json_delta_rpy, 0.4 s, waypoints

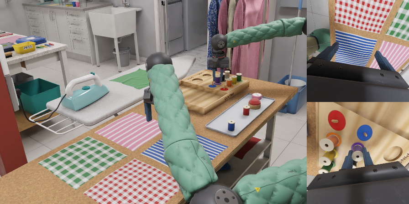R 806 -287 67, 0 -1 -100, 87 50 0, 27. L 639 451 182, 0 -1 -100, 100 -5 0, 110. Base. Camera 52 1203 706, 58 -70 -42, -79 -62 -5

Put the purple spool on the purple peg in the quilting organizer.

{"right": {"position": {"x": 0.4, "y": 0.3, "z": -3.1}, "rotation": {"roll": 0.0, "pitch": 0.1, "yaw": 0.0}, "grip": 0.50}, "left": {"position": {"x": -0.1, "y": 0.1, "z": 0.0}}}
